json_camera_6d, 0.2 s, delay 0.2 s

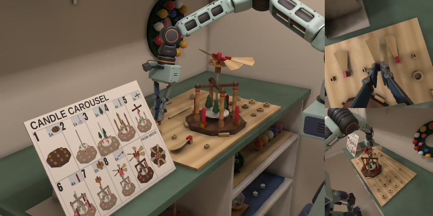R -14 23 1538, -14 97 17, -79 -22 57, 11. Base. Camera 649, 0 -94 -35
{"arm": {"position": [-0.014, 0.023, 1.538], "rotation": [-0.594, 0.056, -0.803, -0.792, -0.217, 0.571], "gripper": 0.011}, "base": [0.000, 0.000, 0.000]}

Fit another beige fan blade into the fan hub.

{"arm": {"position": [0.037, -0.071, 1.531], "rotation": [-0.774, -0.047, -0.631, -0.596, -0.281, 0.752], "gripper": 0.000}, "base": [0.000, 0.000, 0.000]}
